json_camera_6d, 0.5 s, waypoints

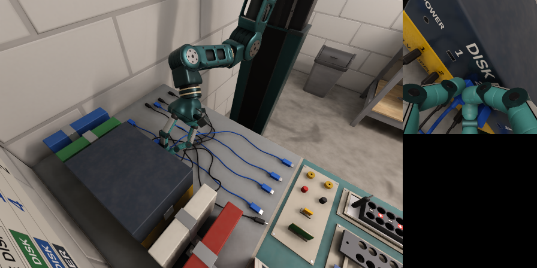R -99 41 521, -50 86 9, -86 -49 -13, 4, tips 0 -15 152, -1 0 144, -14 8 152. Base. Camera 542, 3 -64 -77
{"arm": {"position": [-0.099, 0.041, 0.521], "rotation": [0.067, 0.145, -0.987, -0.865, -0.485, -0.130], "gripper": 0.004, "thumb": [0.000, -0.015, 0.152], "index": [-0.001, 0.000, 0.144], "middle": [-0.014, 0.008, 0.152]}, "base": [0.000, 0.000, 0.000]}

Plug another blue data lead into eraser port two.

{"arm": {"position": [-0.092, 0.032, 0.525], "rotation": [0.069, 0.141, -0.988, -0.862, -0.489, -0.130], "gripper": 0.009, "thumb": [0.000, -0.018, 0.152], "index": [0.002, 0.001, 0.144], "middle": [-0.015, 0.009, 0.152]}, "base": [0.000, 0.000, 0.000]}
